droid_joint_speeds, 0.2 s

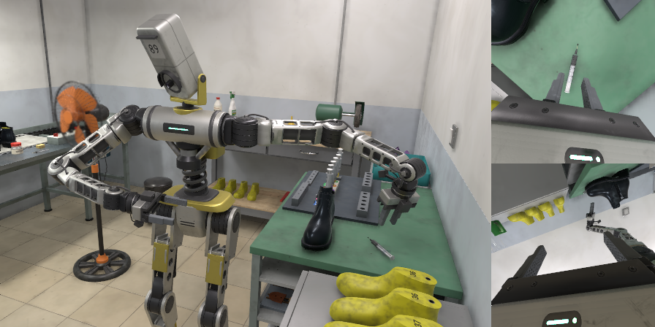R joints 46 38 -82 114 -43 24 -82, 288 86 147, -15 98 -10, -98 -14 10, 110. L joints 86 114 -102 59 -88 96 157, 26 708 117, -28 -19 -94, -55 83 0, 34. Torso joints 473. Base. Camera 1240 608 624, -91 -29 -28, -32 95 4

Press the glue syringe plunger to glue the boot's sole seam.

done
